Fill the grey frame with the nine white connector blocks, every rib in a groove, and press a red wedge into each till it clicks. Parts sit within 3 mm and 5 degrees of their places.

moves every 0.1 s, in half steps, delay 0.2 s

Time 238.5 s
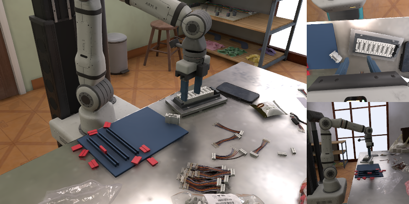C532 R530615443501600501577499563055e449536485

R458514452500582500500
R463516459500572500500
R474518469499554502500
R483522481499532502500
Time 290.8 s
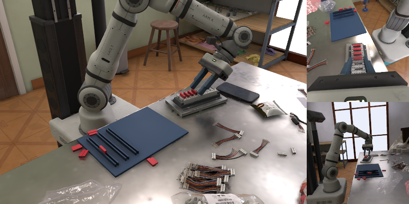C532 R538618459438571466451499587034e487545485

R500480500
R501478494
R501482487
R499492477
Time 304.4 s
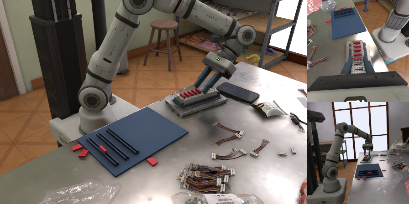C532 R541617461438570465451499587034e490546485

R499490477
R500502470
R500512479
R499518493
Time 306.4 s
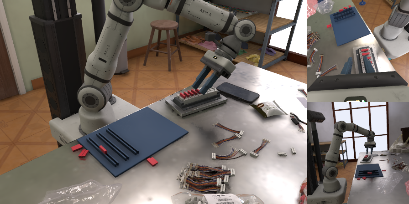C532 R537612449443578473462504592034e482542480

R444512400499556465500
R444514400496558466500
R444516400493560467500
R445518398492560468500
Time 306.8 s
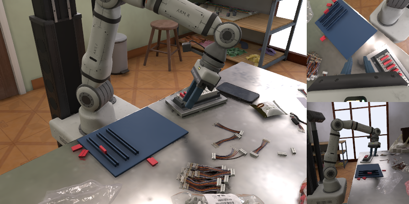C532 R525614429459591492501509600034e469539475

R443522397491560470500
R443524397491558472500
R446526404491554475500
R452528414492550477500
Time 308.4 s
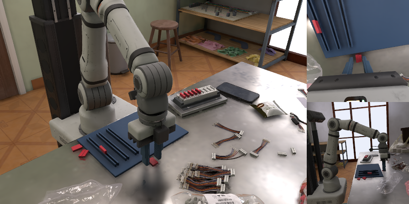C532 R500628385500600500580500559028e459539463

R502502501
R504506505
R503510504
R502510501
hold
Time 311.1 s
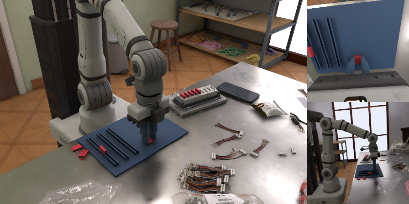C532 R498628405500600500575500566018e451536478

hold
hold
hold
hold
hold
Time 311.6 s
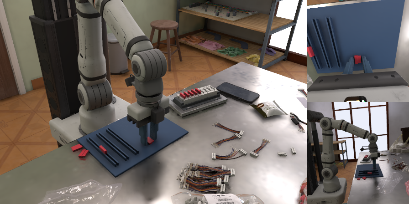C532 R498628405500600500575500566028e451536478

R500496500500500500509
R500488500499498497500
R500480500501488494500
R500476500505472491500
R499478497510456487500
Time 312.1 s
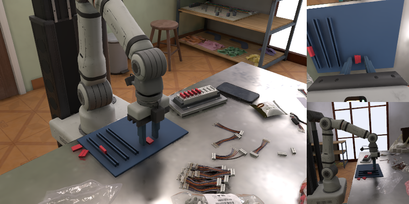C532 R498627405501600500575499567037e451536479

R499482497513444480500
R499484497514436476500
R500488500511432472500
R500492500510432466500
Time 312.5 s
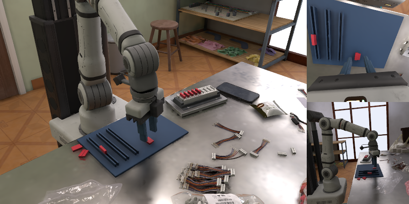C532 R498623405510599508551488585037e450536478

R500494500509434464500
R500496500505436459500
R500500500502438455500
R498502499500440450500
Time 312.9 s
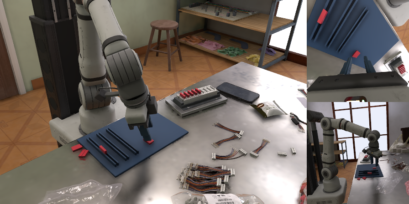C532 R498621405526594524500475597037e451537474

R498506499498444446500
R500510500494452449500
R500514500496464459500
R500516500498476471500
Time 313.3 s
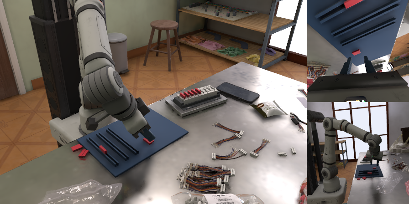C532 R498621405544581539451485586037e451538466

R500518500501488487500
R499514502502496497500
hold
R500502500
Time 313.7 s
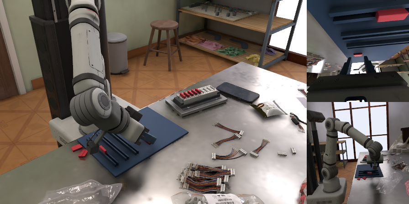C532 R498624405553571546434500575037e451540459

hold
hold
hold
R501506503498500499500
R501512503498500499463
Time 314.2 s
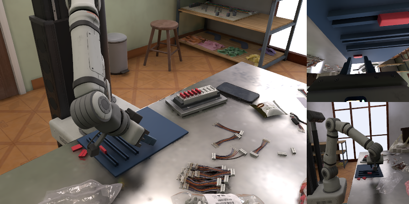C532 R498625405553571547434500575037e451540458

R501510503
hold
hold
hold
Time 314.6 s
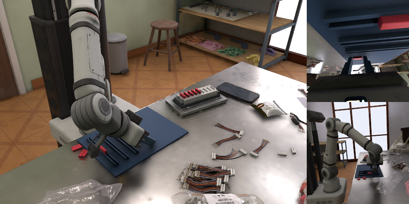C532 R498627405553571547434500575028e451540458

hold
R500500500
R500490500
R502480501
R505472507497498505500
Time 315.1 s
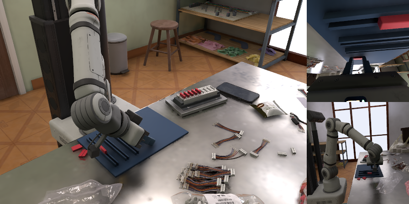C532 R498627405553571547434500575027e451540458

R514470517498496512500
R525470532501492523500
R537472548503486536500
R551472565501484551500
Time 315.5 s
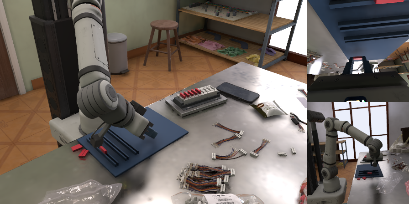C532 R500621408548575547433497574027e451539462

R559474574498484561500
R564476579489484565500
R564478582480486564500
R563482583469490563500
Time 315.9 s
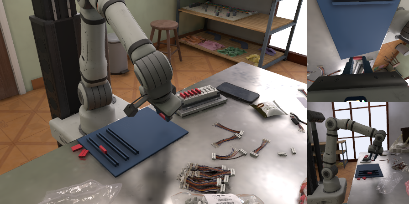C532 R511615422510586550431470566027e457538467

R564486582461492558500
R564488582451494551500
R563490583443496544500
R562494582437500536500
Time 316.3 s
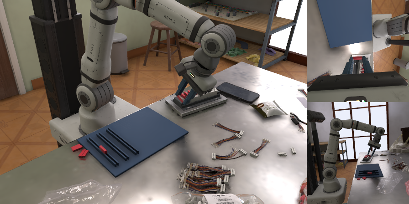C532 R525612439465590526444457571027e467539472

R560498577434500527500
R552502568440500517500
R542506556449500510500
R530512537464500507500
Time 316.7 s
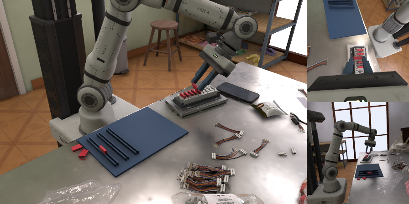C532 R539610456443581485451481585027e481542479

R519516524476500507500
R508520511
R501520503
R498512499
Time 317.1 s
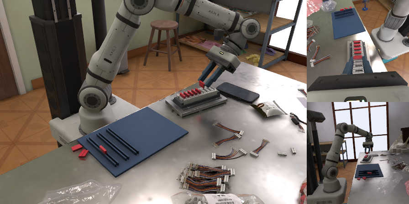C532 R544613463439572467452499587027e491546486

R500504500
R500500500
hold
hold
R502504501
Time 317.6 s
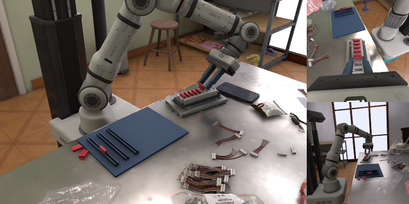C532 R544616463438571466452500588027e492547486

R503508499500498500500
R503510499
R500510500500498500510
R500506500500498500507
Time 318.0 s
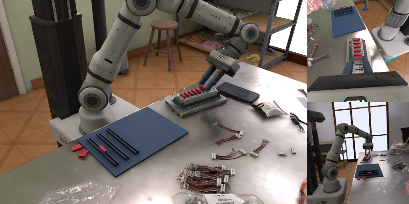C532 R545617463439571466451500587027e492547486

R500502500
hold
R500498500
R500490500
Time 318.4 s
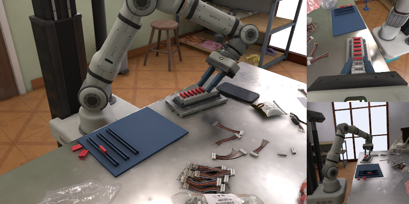C532 R545618463439571465450500587034e492547486

R500482500
R498478495
R499480486
R500490475
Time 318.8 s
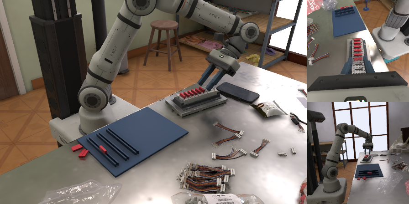C532 R545615463439571465450500587034e492547486

R500502470
R500512479
R499518493
R500518500
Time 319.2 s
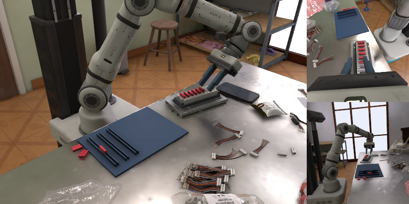C532 R545614458439571465450500587034e491547484

R502518501
R502518501
hold
hold
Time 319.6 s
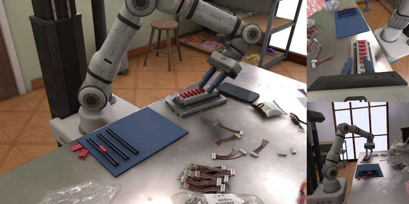C532 R545616458438571465450499587034e492547484

R501510498
R501502498499500497503
R499494497
R496486495500502496500
R478482486504502493500
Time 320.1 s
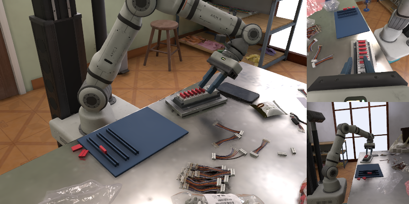C532 R545616458438571465450499587035e492547484

R460484473509504491500
R438490456516508488500
R422496443519512486500
R409498433519514483500
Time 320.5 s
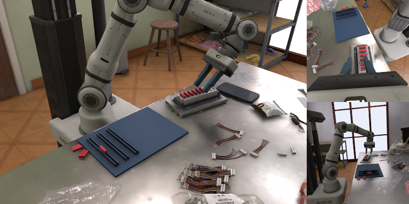C532 R539613454441575470452498588037e486544483

R406502431518516480500
R406506431517520477500
R406508431514524476500
R406508431509526475500
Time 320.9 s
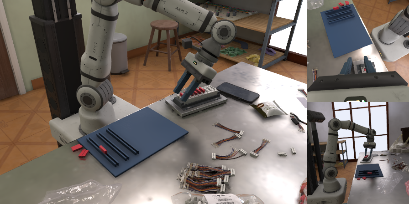C532 R519613440450586488462491592037e467538479

R406510431506528476500
R406512431502530476500
R406512430500532475500
R406512431498532476500
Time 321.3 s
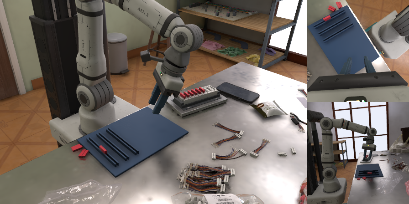C532 R499615425466594503479490597037e452536482

R405514429494532478500
R403516428493532480500
R405518429490532481500
R406522431488530484500
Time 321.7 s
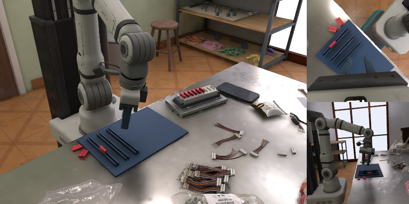C532 R478618411485599506501494600037e446536487

R412522435489526487500
R428522444493520492500
R445522458494514494500
R470522476497508496500
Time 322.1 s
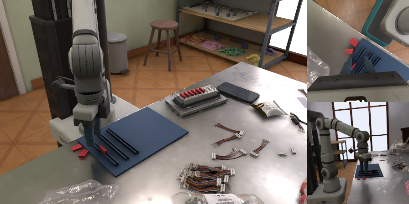C532 R459623397498600501522499598037e446536485

R487520490
hold
hold
hold
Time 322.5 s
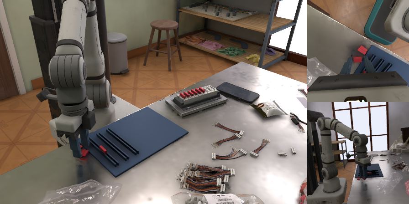C532 R453627393501600500526499596037e446536480

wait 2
R500492500
R500486500
R500484500504498500500
R498488499511494501500
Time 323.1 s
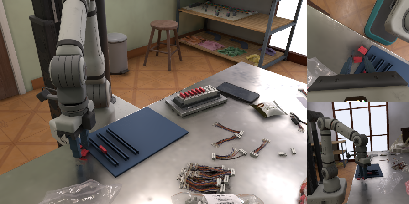C532 R453626393500600500526500596037e446536480

R499498497518490501500
R498510499525488500500
R499516497519492499500
R498516499509496500500
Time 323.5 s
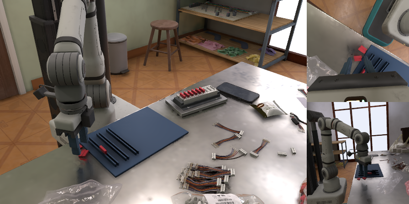C532 R453624393500600507522493597037e446536477

R499510502
hold
hold
hold
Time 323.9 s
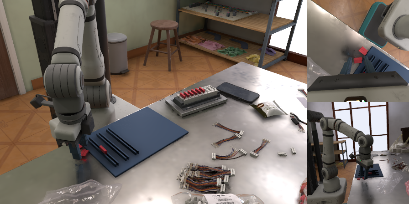C532 R453627393499599516518484597037e447537470

hold
R502502501494504503500
R503504502485508506500
R503504502484508507500
R502506501487508507463
